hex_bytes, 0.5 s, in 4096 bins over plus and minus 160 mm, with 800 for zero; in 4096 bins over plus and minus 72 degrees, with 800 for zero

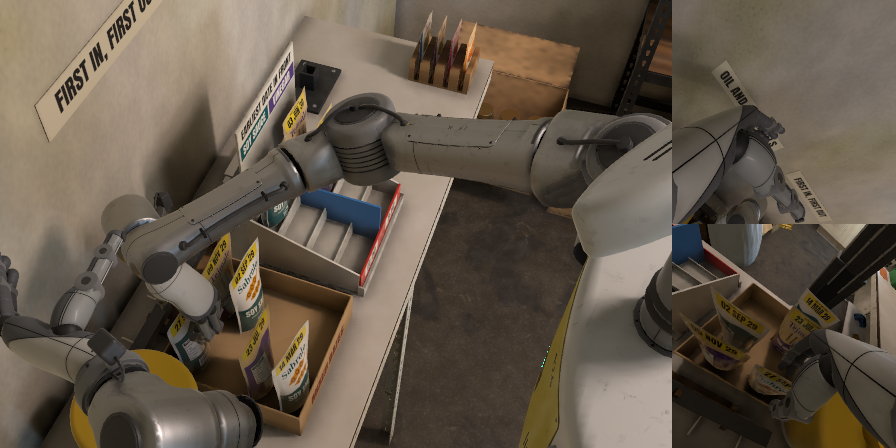R -239 1138 693, -31 94 13, 87 33 -36, 46, tips 13 19 134, 25 82 135, 7 82 135, -11 82 131. L -273 655 469, -9 -2 100, 97 -24 8, 104, tips 9 10 133, 25 -112 135, 7 -113 135, -11 -113 131. Base. Camera 1294, 0 79 61, 100 0 0

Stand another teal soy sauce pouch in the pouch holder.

7FB87C9658008008008DA800800800800800800800800800800800800800800800800800800000800800800800800800800800800800800800800800800
